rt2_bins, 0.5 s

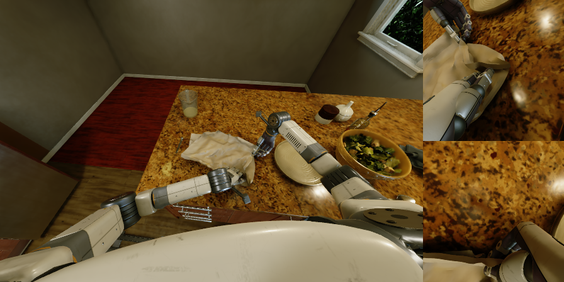R 497 -309 944, -37 64 -67, 33 -59 -74, 0, tips 14 40 125, 20 50 125, 4 48 125, -12 47 121, -28 49 109. L 331 -125 929, -12 14 -98, -67 72 18, 30, tips 56 -104 74, 27 -144 97, 4 -154 101, -17 -146 97, -40 -123 85. Base. Head -9 53. Camera 124 -12 1597, 59 -10 -80, -16 -99 0

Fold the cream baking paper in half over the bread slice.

0 128 137 151 110 112 149 255 128 128 128 128 128 128 128 128 128 128 128 128 128 128 128 128 128 128 128 128 128 177 128 128 128 128 128 128 128 129 129 128 127 128 128 128 128 128 128 128 128 128
